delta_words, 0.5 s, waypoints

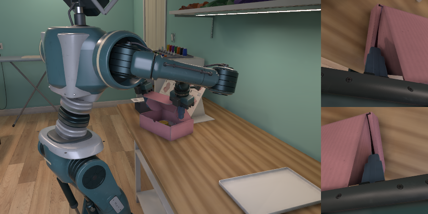R 102 417 1149, 3 96 28, 69 18 -70, 0. L -58 418 1324, 30 96 1, 62 -19 -76, 0. Base. Camera 530, 0 31 95, 100 -1 0

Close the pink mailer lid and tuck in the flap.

R down 16 near 6 tipaway 5 tipright 5 open 1 L left 5 down 15 near 1 tipaway 5 tipright 5 B500500500
